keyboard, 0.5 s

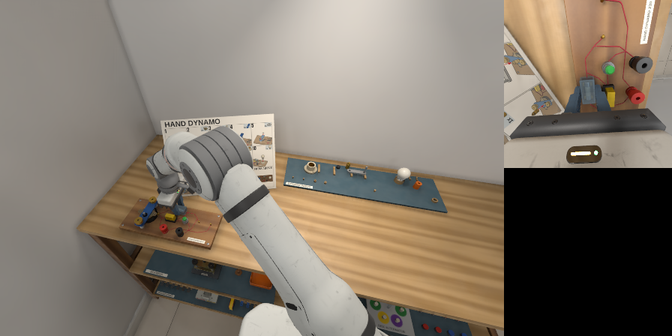R -268 693 486, 0 100 0, -22 0 -98, 25. Base. Camera 730, 0 71 71, 100 0 0

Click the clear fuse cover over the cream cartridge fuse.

> r4 z15
